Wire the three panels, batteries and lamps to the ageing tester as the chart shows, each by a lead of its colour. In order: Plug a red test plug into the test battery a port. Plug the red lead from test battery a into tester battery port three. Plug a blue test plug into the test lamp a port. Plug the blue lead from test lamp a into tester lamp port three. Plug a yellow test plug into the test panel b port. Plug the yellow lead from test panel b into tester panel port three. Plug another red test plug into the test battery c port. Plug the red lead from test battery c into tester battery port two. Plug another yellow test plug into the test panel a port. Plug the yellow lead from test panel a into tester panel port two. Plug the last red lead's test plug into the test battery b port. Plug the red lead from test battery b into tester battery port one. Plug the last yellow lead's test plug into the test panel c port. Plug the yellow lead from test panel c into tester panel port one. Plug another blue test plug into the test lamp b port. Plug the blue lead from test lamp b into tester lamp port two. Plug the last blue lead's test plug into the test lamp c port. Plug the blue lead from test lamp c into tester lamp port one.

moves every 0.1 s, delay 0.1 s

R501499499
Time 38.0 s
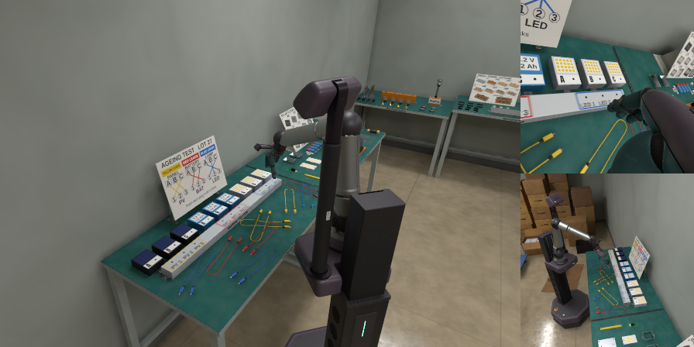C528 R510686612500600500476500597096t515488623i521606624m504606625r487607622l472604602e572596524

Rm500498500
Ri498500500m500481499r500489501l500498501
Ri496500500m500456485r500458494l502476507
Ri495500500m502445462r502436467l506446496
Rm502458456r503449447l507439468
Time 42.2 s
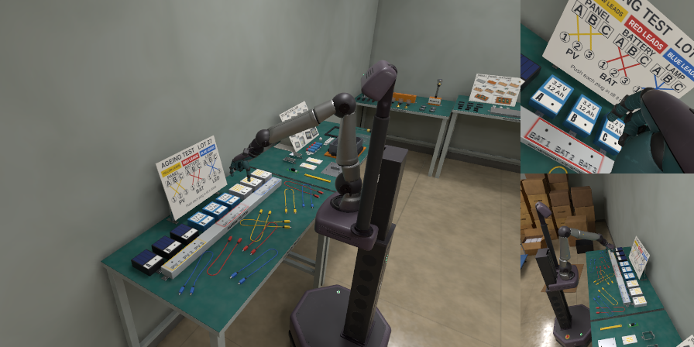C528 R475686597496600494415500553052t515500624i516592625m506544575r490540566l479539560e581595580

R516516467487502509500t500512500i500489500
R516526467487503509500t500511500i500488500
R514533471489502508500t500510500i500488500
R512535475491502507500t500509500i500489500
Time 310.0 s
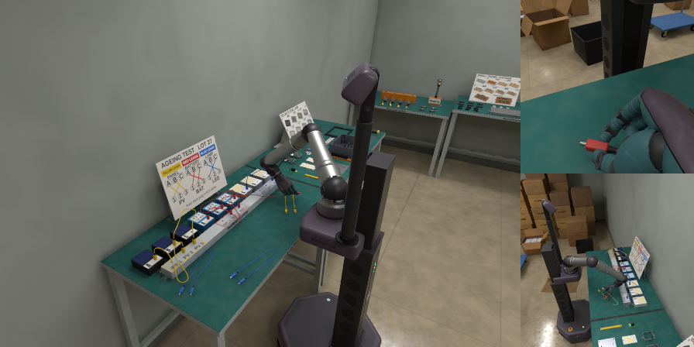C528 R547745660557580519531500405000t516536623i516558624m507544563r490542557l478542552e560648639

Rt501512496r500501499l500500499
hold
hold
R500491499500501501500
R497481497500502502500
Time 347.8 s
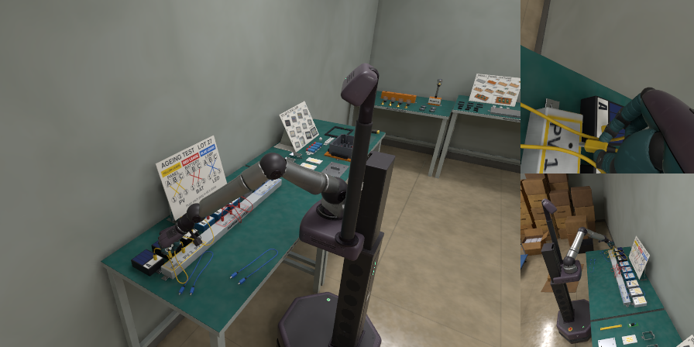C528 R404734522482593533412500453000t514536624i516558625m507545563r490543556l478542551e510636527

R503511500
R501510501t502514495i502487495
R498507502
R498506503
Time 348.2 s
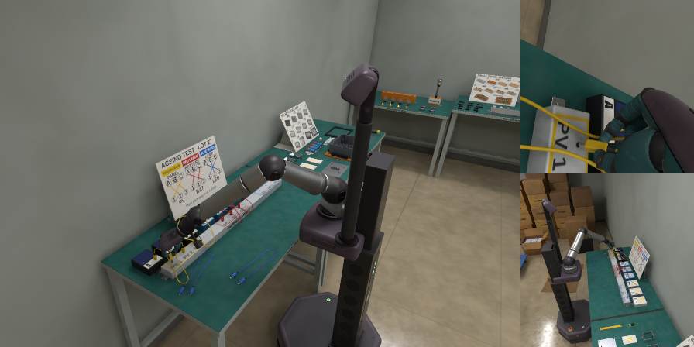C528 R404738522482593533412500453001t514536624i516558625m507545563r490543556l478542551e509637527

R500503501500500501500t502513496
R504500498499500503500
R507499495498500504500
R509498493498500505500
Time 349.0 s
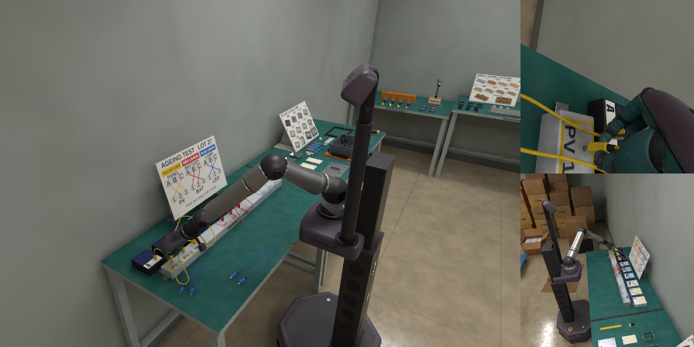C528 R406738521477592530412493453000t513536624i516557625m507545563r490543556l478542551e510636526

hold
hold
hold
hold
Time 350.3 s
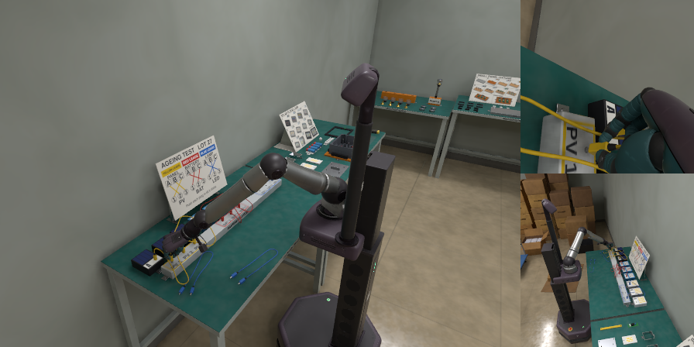C528 R406739520475592529412491453000t512537623i516557625m507545563r490543556l478542551e510636527

R505510503
R505511503
R505511503
R504511503
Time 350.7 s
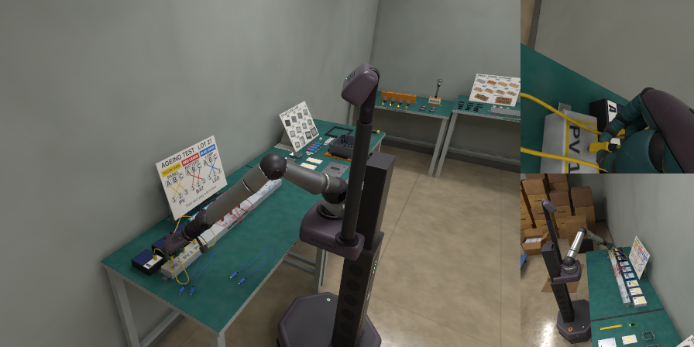C528 R406740520474592529412490453000t511537623i516557625m507545563r490543556l478542551e510636527

R504511503
hold
hold
hold
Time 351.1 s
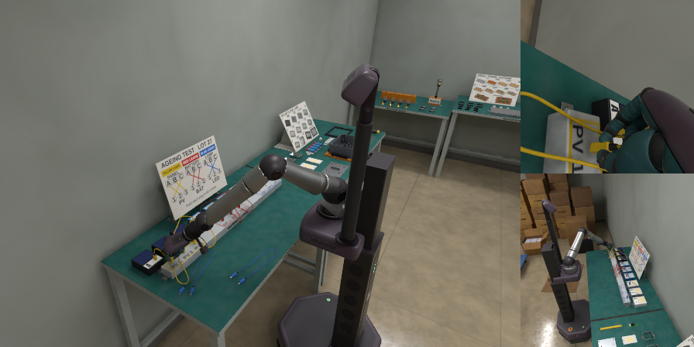C528 R406741520474592529412490453000t511538623i516558625m507545563r490543556l478542551e509637527

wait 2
R502502501
R501498500
R500496499
Rt507525489
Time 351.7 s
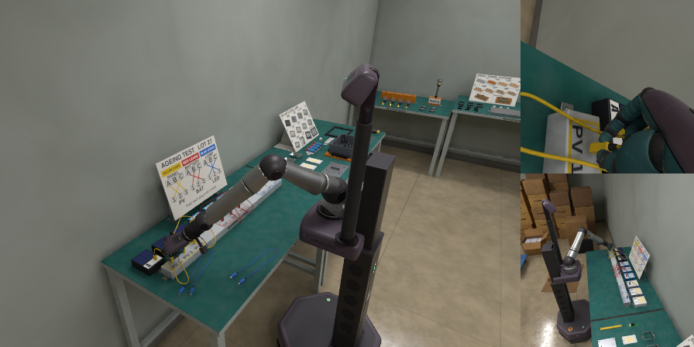C528 R406741520475592529412491453000t511538623i516557625m507545563r490543556l478542551e509637527

R501497500t505518493i503482492m500500502r500499502l500499501
Rt504503499i501496498m499500504r500498506l501498505
Rt503492501i499507501m499499506
Rt504491501i499509501m500498508
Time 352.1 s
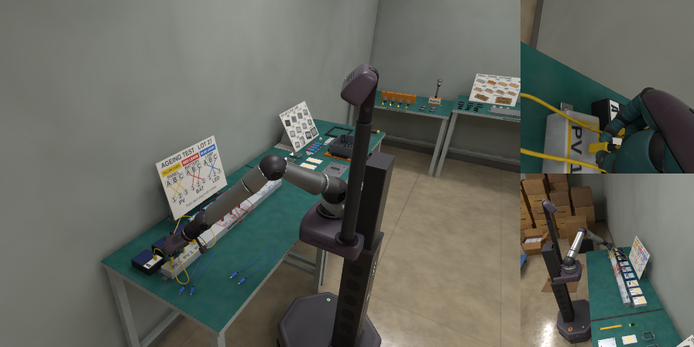C528 R406741520475592529412491453001t512536624i516558625m506545566r490541560l478540554e510637526

Rt503491501i499509501r500500502l500500502
Rt501495500i499504500m500499504r500500502
R503496497t500499500i500501500m500500502r500500502l500500502
R505492492r500500502
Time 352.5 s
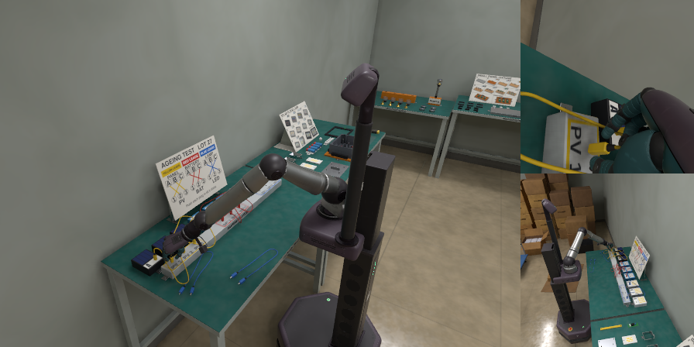C528 R406740520475592529412491453012t515527624i515566626m507543573r490541563l478540556e510637526

R508484485r500500502l500500502
R510475481r500500502
R510463482
R509452485l501499501
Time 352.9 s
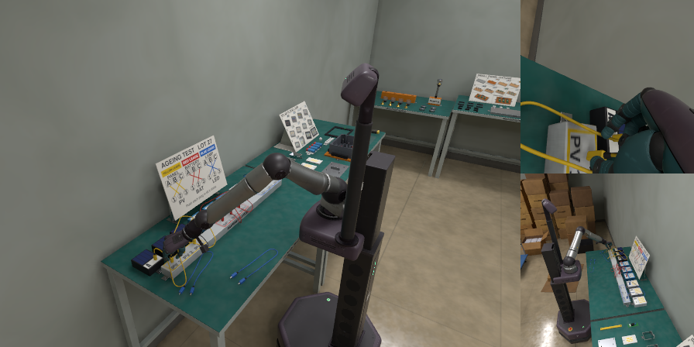C528 R409735515475592529412491453012t515528624i515566626m507543574r490541565l478540559e513634523

R509451491496503497500e521478496
R510457495490506494500e516478506
R516471497479512490500
R523483497470516487500
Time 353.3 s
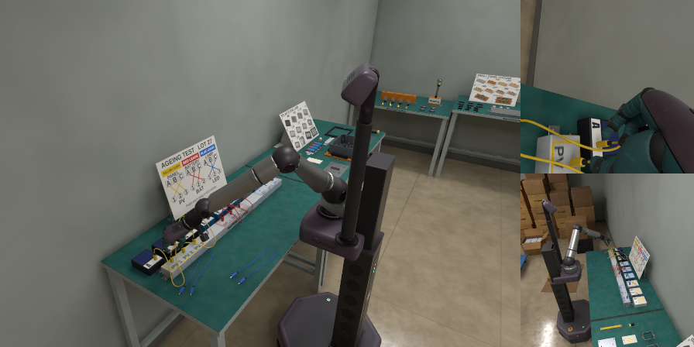C528 R412720512480595524410492457012t515528624i515566626m507543574r490541566l479539560e520627522

R531493495464519487500
R535499492462520488500
R534506489464518490500
R531513489467516493500
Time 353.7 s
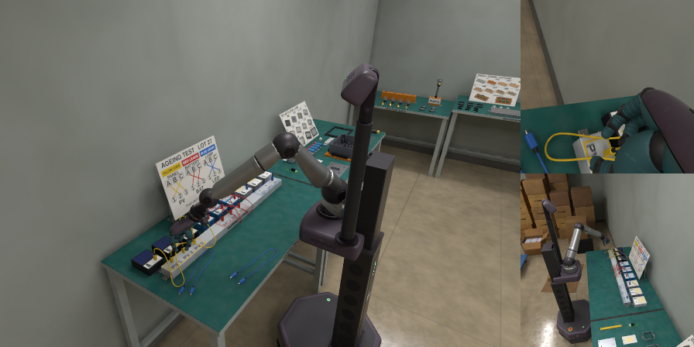C528 R422719509497599489402495480012t515528624i515566626m507543574r490541566l479539560e521619534

R527519490470514495500
R523525492474512497500
R518529494478511498500
R515530495480510500500
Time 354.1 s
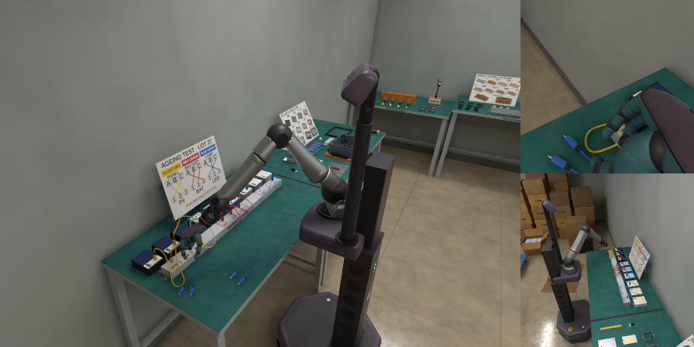C528 R430724506501592460400499495012t515528624i515566626m507543574r490541566l479539560e516618556

R511531496483508501500
R507535497487506501500
R504534498491503501500
R502530498
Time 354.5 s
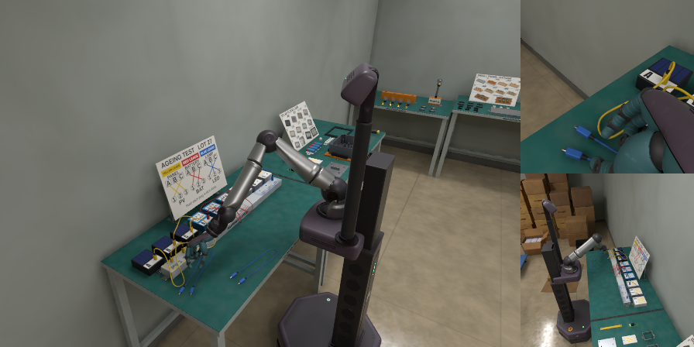C528 R434735504497583444400500505012t515528624i515566626m507543574r490541566l479539560e506636584

R502520499
R502510500
hold
hold
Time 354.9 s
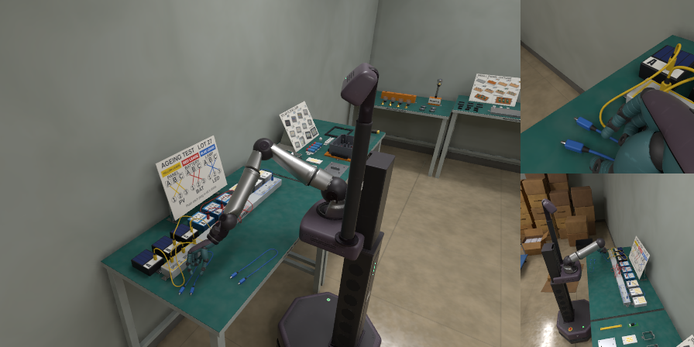C528 R434744503496580440400500507012t515528624i515566626m507543574r490541566l479539560e502648591

R501500500
hold
R501500499
R499505496
R497511492
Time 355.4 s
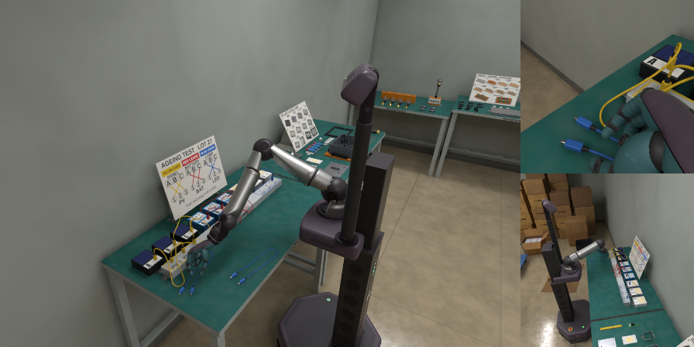C528 R434744503496580440400500507012t515528624i515566626m507543574r490541566l479539560e502649592

R494516488500501501500
R494518487
R495518489
R498517491
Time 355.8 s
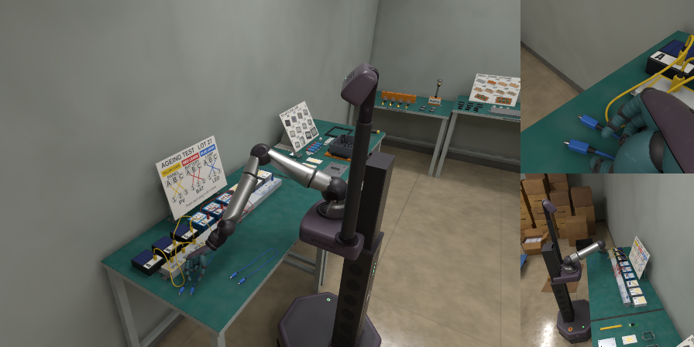C528 R432749499496580440400500507012t515528624i515566626m507543574r490541566l479539560e499654589

R499513492
R500508490
R500503487
R500501486
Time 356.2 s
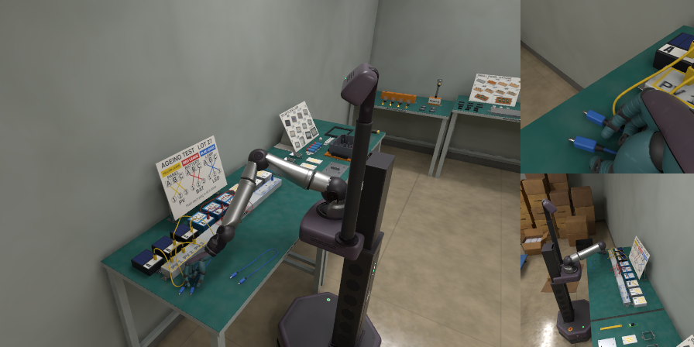C528 R431753496495580440400500507012t516528624i515566626m507543574r490541566l479539560e497659587

R500502488
R500503491t499504500i500494500
R501505495
Rt499504500i500494500
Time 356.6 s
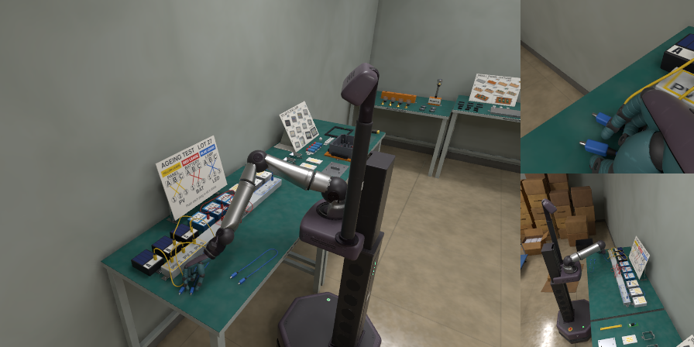C528 R431753493495580440400499507009t516529624i515564626m507543574r490541566l479539560e496659584

R502506498t499505500i501493500
Rt499505500i501493500
Rt499505500i501492500
Rt498506500i500491499
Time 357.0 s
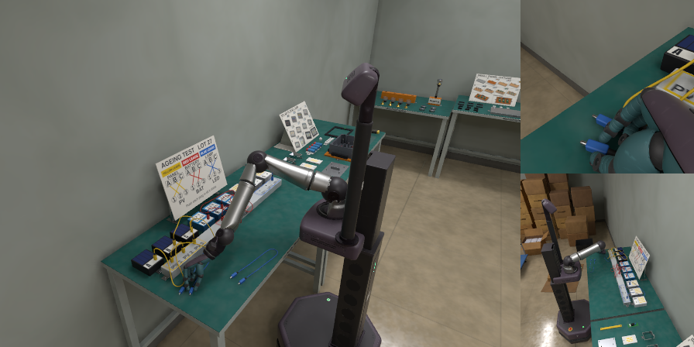C528 R430753493494580440400499508004t517533625i516559627m507543574r490541566l479539560e496660584

Rt498507499
Rt498507498i501489497
R503502499t499512495i503483494m500500497r500500497l500500498
R504498499t500517493i504478491
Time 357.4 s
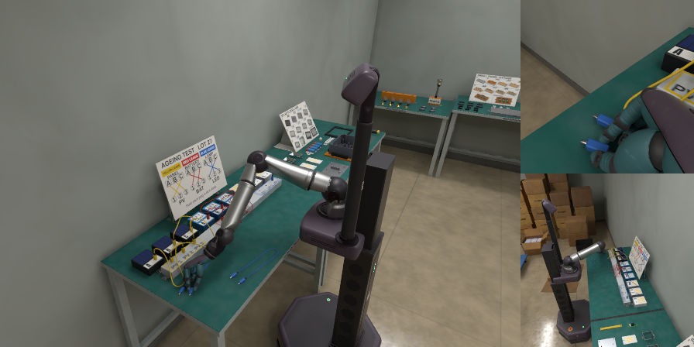C528 R430753493495580440400499508001t517534625i516558627m507543574r490541566l479539560e495660584

R504491499m500500497r500500497l501500497
R503484499i503481492m500500497r500500497
R502476500t500515495i502484494m500500497r500500497l501501497
R502475500t501510497i501489496m500500497r500500497
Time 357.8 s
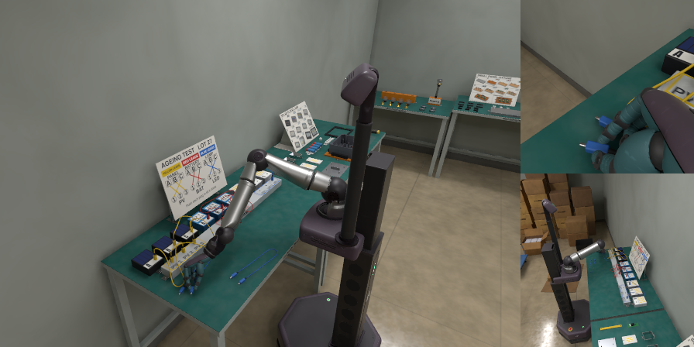C528 R431751492495580440400500507000t516534624i517555626m507543570r490540562l479539556e496657583

R502481500t501509498i500491497m500500497r500500497l500500498
Rm500500497l500500498
Rr500501498
R501498501m500501498l500501499
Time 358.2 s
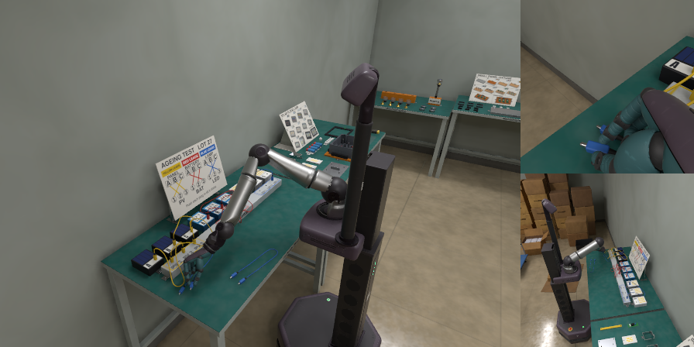C528 R431745492495580440400500507001t515534625i516556626m507544566r490540559l479540553e498651582

hold
Rt502510497r499501499l500501499
R504498503501500500500
R508496506502501500500
R518492515504503499500
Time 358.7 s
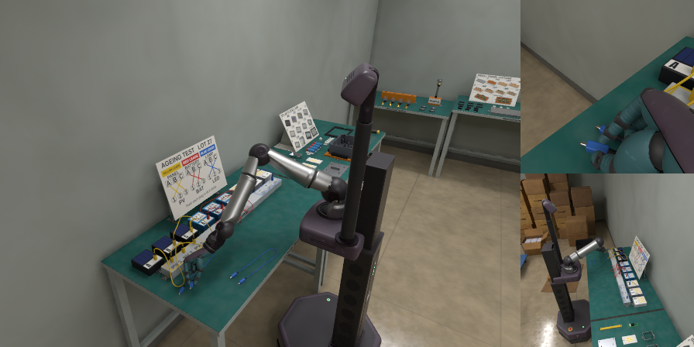C528 R431745492495580440400500507001t516534625i516556626m507545565r490542557l479541552e498650582

R531487525506505499500
R543482536507507499500
R553479545509508498500t501510497i502489497r500501500
R559477551509508498500t501512496i502488496m500500499r500501499e542450516
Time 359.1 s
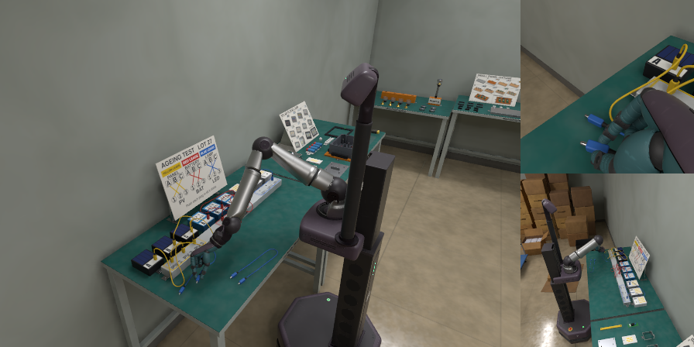C528 R439742500493583445401500512001t516534625i516556626m507545565r490542557l478541552e503641584

R561477555510508497500t501513496i503485495e549448513
R562477557510509497500t501514495i503484494l500501499e554448510
R561478558510509497500t501516495i503483494
R561478557510508496500t501518494i502481493m500501499
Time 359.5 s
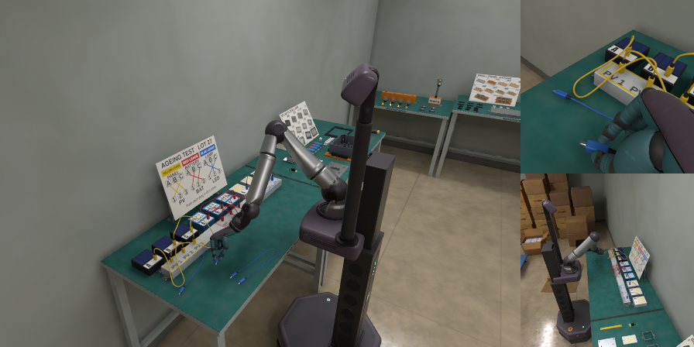C528 R454736516490588454402500520001t517534625i517556627m507545564r490543557l478541552e518625590

R560479558510508495500t502518494
R560480559510508494500t502517494i502481492
R559481560510508493500
R558481561509509492500
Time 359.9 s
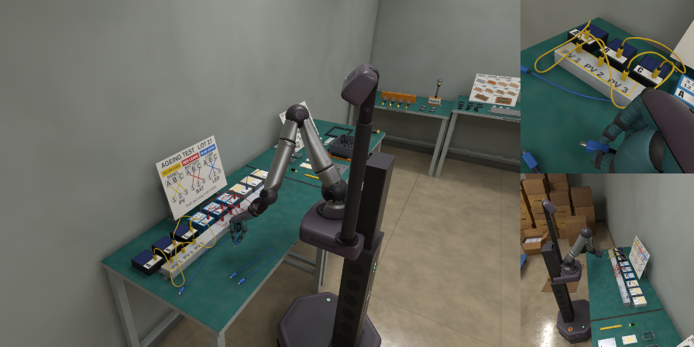C528 R472729536489593465405500530001t516535624i516556627m507545563r490543556l478542551e539608588

R558482561508509491500
R555483556507508491500
R548486548506506492500
R542489541505505493500
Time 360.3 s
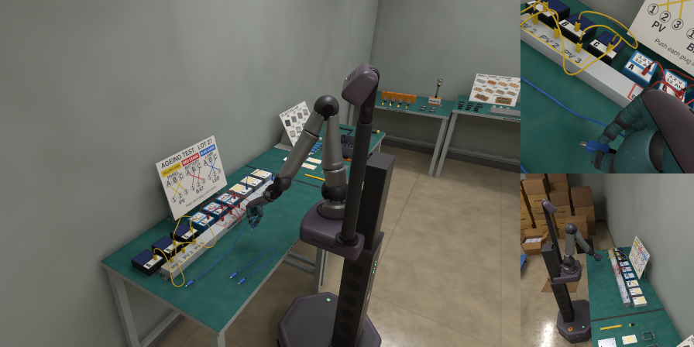C528 R492722560494597477409505540001t516535624i516556626m507546563r490543556l478542551e566596573

R540490539505505493500
R546488544505506493500t502515495i503484494r500501499
R554486551505507493500t502513496i502486495
R559485556505507493500t502515495i503484494
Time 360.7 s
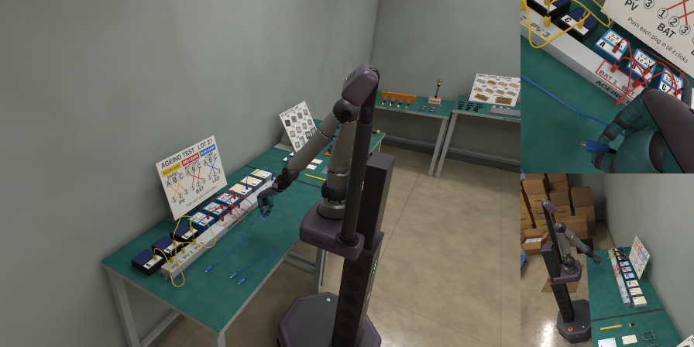C528 R505718574501599483412509546001t516535624i516556626m507546563r490543556l478542551e579594556

R561485559505507492500t502517494i503482493
R560486560505507491500
R559486562505507491500
R558487563505507491500
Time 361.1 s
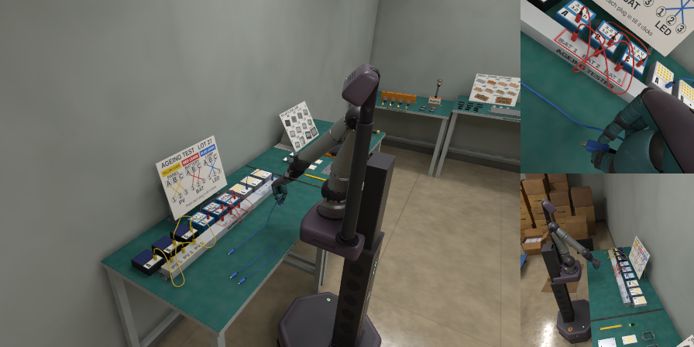C528 R523713594507599488417512554001t516535624i516556626m507546563r490543556l478542551e586596542

R557487565504508491500
R555487567504508491500
R552488570504507491500
R547489573503507491500
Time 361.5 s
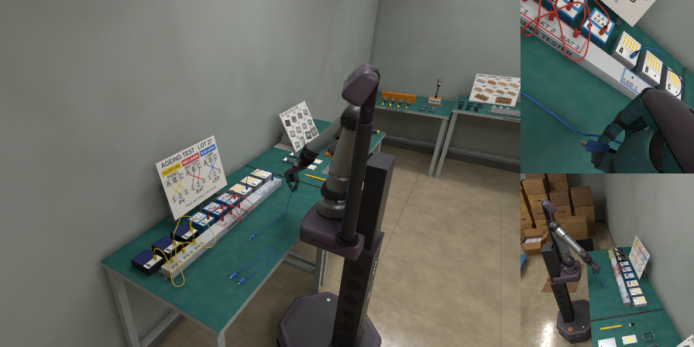C528 R540709615514599492423516562001t516535624i516556626m507546563r490543556l478542551e582596544

R539491577503507492500
R524495580504507493500
R507502579506507494500
R484518569510507495500
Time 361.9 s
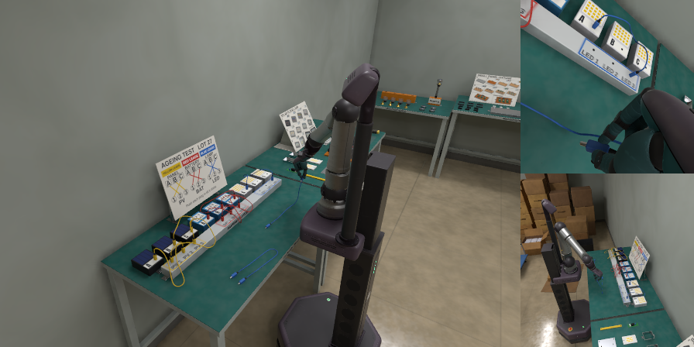C528 R552706640522597494429520568001t516535624i516556626m507546563r490543556l478542551e577594560

R465532556514507496500
R454537542515506497500
R450534534515506497500e446516539
R448526533513505497500e431521527
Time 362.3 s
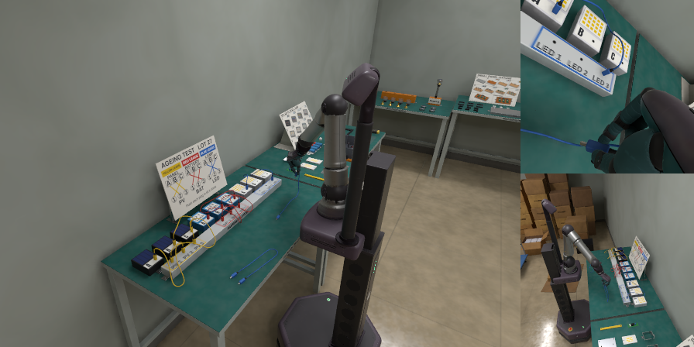C528 R544713660527596503436515576001t516535624i516556626m507546563r490543556l478542551e569597580

R442517539511505496500e418527517
R437509546509506494500e412535510
R433504551507507493500e413542507
R431502553507507492500e420549507
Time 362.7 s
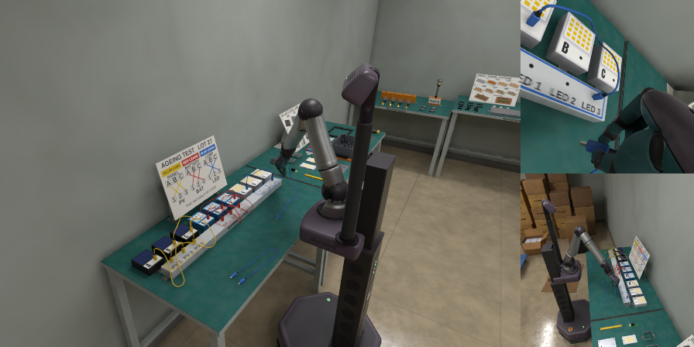C528 R529720670530595512441508581001t516535624i516556626m507546563r490543556l478542551e545604586

R430503553506507492500e427555510
R435509549507506493500
R448524539509505494500
R463536526511504495500
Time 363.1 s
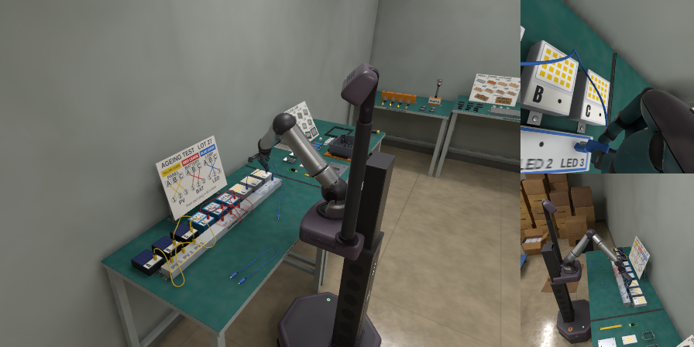C528 R503721689540590516450507586001t516535624i516556626m507546563r490543556l478542551e521621589

R479537515
R489529507
R497516503t502516495
R500508501t502511497i502487496
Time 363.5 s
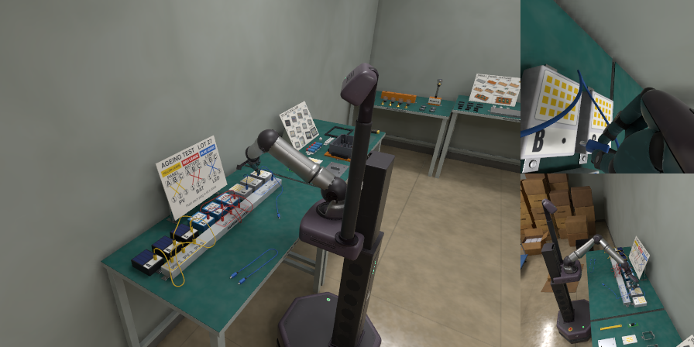C528 R494731695545587522453501588001t517535624i516556626m507546563r490543556l478542551e507638589

Rt501508498i501490497
Rm500499501r500499501
Rl500499501
Rt501509497
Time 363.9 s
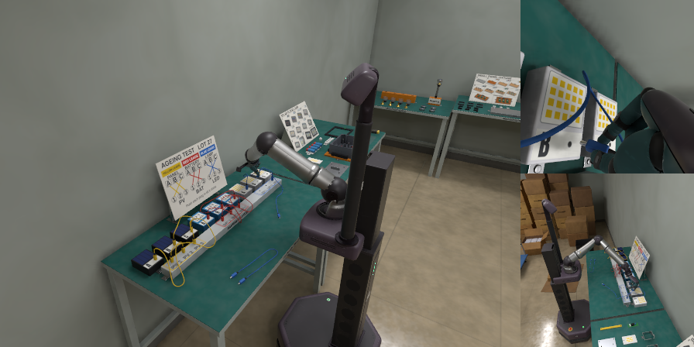C528 R493734696545586523453500588002t517534625i516556627m507546563r490543556l478542551e506640589

hold
hold
R501500499
hold
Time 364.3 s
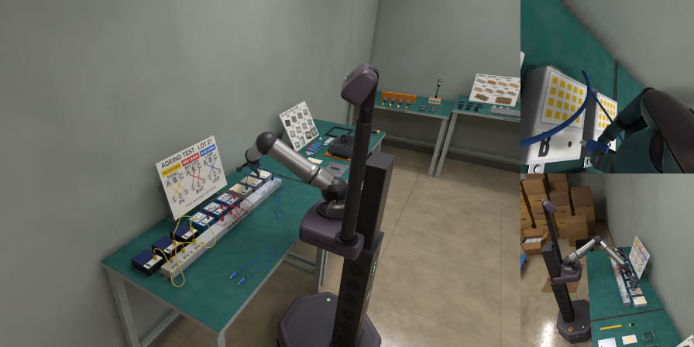C528 R493734696544586523453500588001t517534624i516556627m507545564r490542557l478541552e506640589

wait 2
R502505498
R503511497
R503513499
R503511501t500508498i502491497m500500501r500500501l501500501
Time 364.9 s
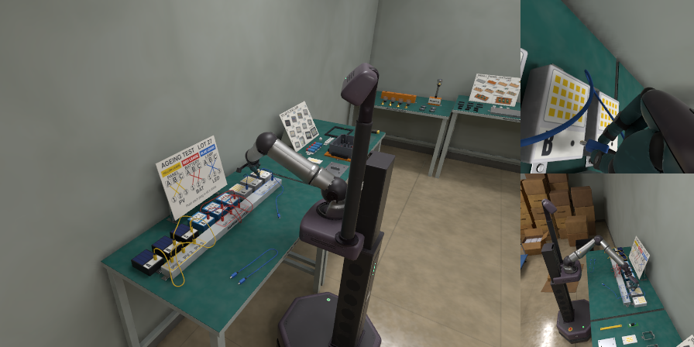C528 R493736695545586523453500588001t517534624i516556627m507545564r490542557l478541552e505641589

R504507503
R504506503500500501500t499508498
R502504502499500503500i501491497m500500501
R499501499497500504500
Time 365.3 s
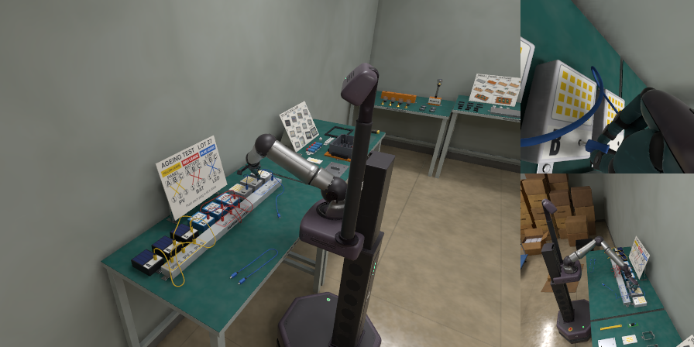C528 R494739696544586523453500588001t517534625i517556627m507545565r490542558l478541553e504643590

R496499497496500506500
R495499496496500506500t502509498i502490497
R495499496496500507500t502510497i502489496m500500499
R495500496496500506500t502509498i502490497
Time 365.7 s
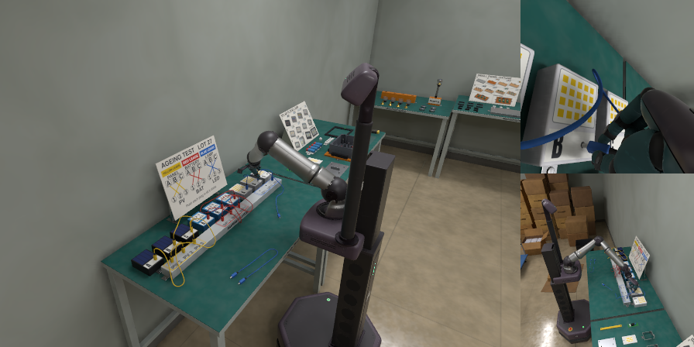C528 R493739695540589520453501588001t516534625i516556626m507545565r490542558l478541553e507640592

R497499497497500505500t502508498i501491497
hold
Rt501509497i501490497m500500501
Rt499508498
